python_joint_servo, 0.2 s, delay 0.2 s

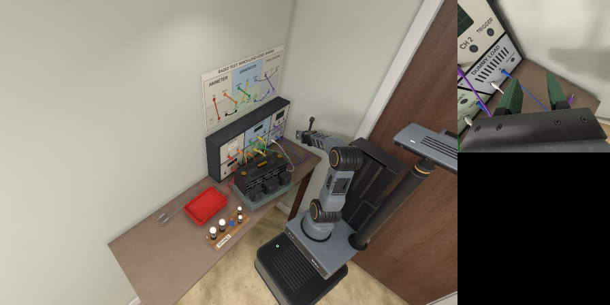R joints 120 1 121 69 -2 116, -202 -435 177, -46 -72 -52, -82 57 -5, 42. Torso joints 365. Base. Camera 773 255 1039, -39 -62 -68, -85 53 1
arm.servo_j([2.097, 0.020, 2.109, 1.200, -0.042, 2.023])
arm.gripper.move(0.042)
torso.move(0.365)
base.move(0.000, 0.000, 0.000)

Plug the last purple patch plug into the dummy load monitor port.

arm.servo_j([2.068, 0.197, 2.193, 1.272, -0.516, 2.289])
base.move(0.000, 0.000, 0.001)
